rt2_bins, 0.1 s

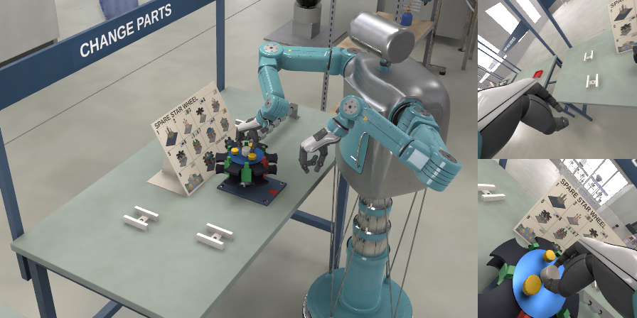R 476 -146 162, 0 -1 -100, 71 -71 1, 15, tips 16 25 124, 17 66 125, 7 45 63. L 402 300 347, 0 0 -100, -100 0 0, 6, tips 15 -32 124, 16 -62 125, 6 -44 74. Base. Camera 1003 1709 1348, -22 -81 -54, -97 25 1

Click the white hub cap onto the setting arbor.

0 128 128 125 128 128 128 255 128 128 128 128 128 128 128 128 128 128 128 128 128 128 128 239 128 128 128 128 128 128 128 128 128 128 128 128
